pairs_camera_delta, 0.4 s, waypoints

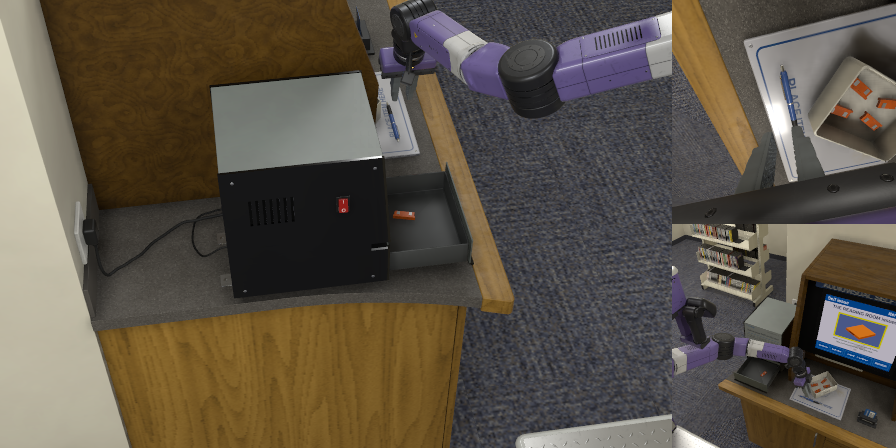R 142 -282 2155, -3 43 90, -99 12 -9, 21. Camera 2323, -1 -70 -72

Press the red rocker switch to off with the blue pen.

position x=-16 y=+34 z=+41 rotation rx=-2.8 ry=+0.7 rz=+0.1
